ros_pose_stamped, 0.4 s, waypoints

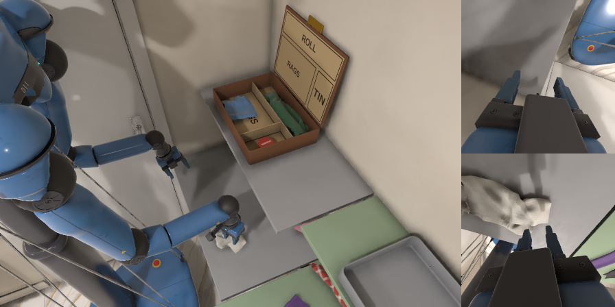R 445 -141 82, 0 0 -100, 54 -84 0, 32. L 344 222 122, 26 0 -97, -96 -9 -25, 71. Base. Camera 303 -669 1196, 20 63 -75, 93 -36 -5
right_pose: {position: {x: 0.4453, y: -0.1409, z: 0.0816}, orientation: {x: -0.960, y: -0.281, z: 0.000, w: 0.001}}
right_gripper: {position: 0.0315}
left_pose: {position: {x: 0.3442, y: 0.2224, z: 0.1216}, orientation: {x: -0.732, y: 0.670, z: -0.094, w: 0.088}}
left_gripper: {position: 0.0710}
base: {forward: 0.0000, left: 0.0000, turn_left: 0.000}

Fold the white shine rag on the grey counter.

right_pose: {position: {x: 0.4510, y: -0.1500, z: 0.0677}, orientation: {x: -0.878, y: -0.479, z: -0.002, w: 0.000}}
left_pose: {position: {x: 0.3441, y: 0.2225, z: 0.1216}, orientation: {x: -0.732, y: 0.670, z: -0.094, w: 0.088}}
base: {forward: -0.0001, left: 0.0000, turn_left: 0.000}
